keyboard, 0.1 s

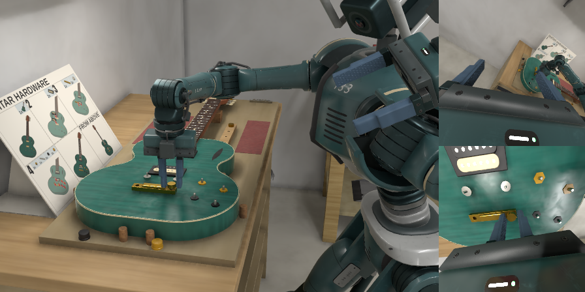R -106 515 997, 0 100 0, 100 0 -8, 24. L 183 205 644, -88 46 8, -4 -24 97, 110. Base. Camera 616, 0 39 92, 100 -1 0

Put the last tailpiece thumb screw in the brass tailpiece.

R> r9
